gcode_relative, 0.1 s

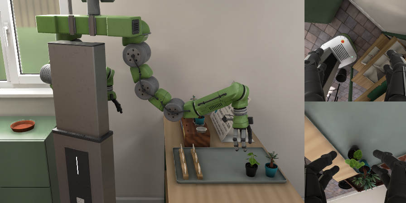R 162 -708 151, -1 -17 -98, 100 -8 0, 74, tips 18 -45 146, 18 45 146, -18 45 147, -18 -45 146. L 340 149 117, 0 0 -100, 87 -49 0, 126, tips 18 74 147, 18 -74 147, -18 -74 147, -18 74 147. Base. Camera -1218 -906 797, 86 41 -31, 43 -90 -1

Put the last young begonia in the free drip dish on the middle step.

T1 G91 G1 X-1.4 Y-7.5 Z-4.7
